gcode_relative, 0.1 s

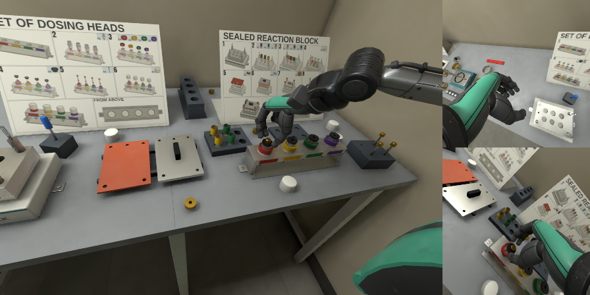R 447 -328 110, 1 -1 -100, 99 13 1, 25, tips 15 26 124, 24 67 125, 6 67 125, -10 41 65, -21 40 59. L 615 381 337, -5 -36 -93, -84 -48 23, 44, tips 15 -17 124, 21 -76 125, 4 -76 125, -12 -76 122, -28 -78 110. Base. Head -26 30. Camera 182 -40 390, 64 -38 -67, -43 -90 10

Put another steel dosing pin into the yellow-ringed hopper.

T1 G91 G1 X0.2 Y0.0 Z1.6
T2 G91 G1 X0.0 Y0.0 Z0.0 A0.0 B0.0 C0.0 S43.6
